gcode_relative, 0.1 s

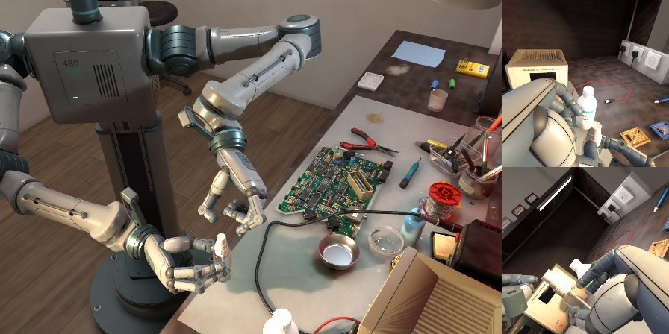R 608 285 111, 2 100 3, 100 -2 1, 24, tips 16 27 122, 24 67 123, 5 67 122, -8 29 64, -17 31 57. L 594 298 169, 57 -39 -72, -62 -78 -7, 20, tips 16 -21 105, 17 -75 105, 7 -36 86, -9 -32 78, -18 -32 70. Camera 1054 307 694, -76 6 -65, 7 100 0

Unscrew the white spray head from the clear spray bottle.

T1 G91 G1 X0.0 Y0.0 Z0.0 A0.0 B0.0 C0.0 S9.2
T1 M100 (thumb) -0.8 -0.9 0.5
T2 G91 G1 X0.7 Y-0.6 Z5.3 A2.6 B2.1 C-2.4 S20.6
